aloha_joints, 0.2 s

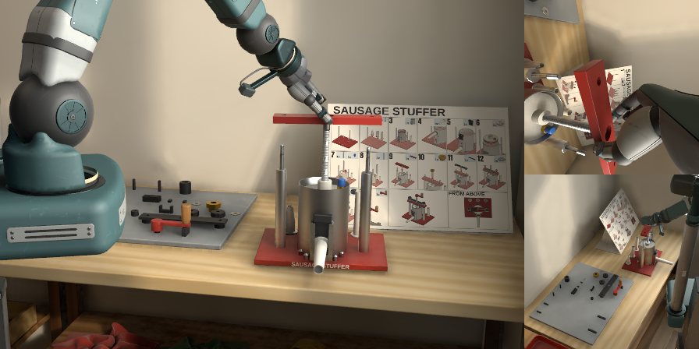R joints -33 15 119 -8 -57, 551 299 1143, 65 -18 -74, 25 97 -1, 21, tips 16 23 124, 17 73 125, 6 45 63. Torso joints 730. Base. Camera 149 -1077 1391, 19 95 -25, 98 -19 1
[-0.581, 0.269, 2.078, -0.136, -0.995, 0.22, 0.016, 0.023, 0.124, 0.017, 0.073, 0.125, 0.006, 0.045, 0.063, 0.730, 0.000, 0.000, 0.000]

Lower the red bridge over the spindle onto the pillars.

[-0.584, 0.315, 2.098, -0.200, -0.993, 0.07, 0.018, 0.054, 0.114, 0.019, 0.044, 0.116, 0.006, 0.045, 0.063, 0.730, 0.000, 0.000, 0.000]
